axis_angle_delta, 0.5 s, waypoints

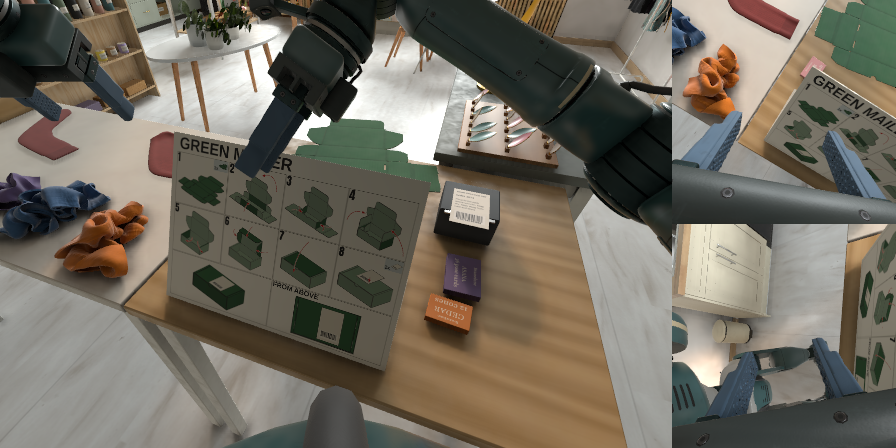R 408 80 342, -41 57 -71, 86 -1 -50, 56. L 501 303 356, 51 -1 -86, -1 -100 1, 81. Base. Head 0 43. Camera 113 1 528, 73 0 -68, 0 -100 0

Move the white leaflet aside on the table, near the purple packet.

right position: 0.0 0.0 0.0
left position: -0.1 -0.1 0.1; rotation: 0.26 -0.96 -0.06 0.1
base: 7.9 6.1 -13.1
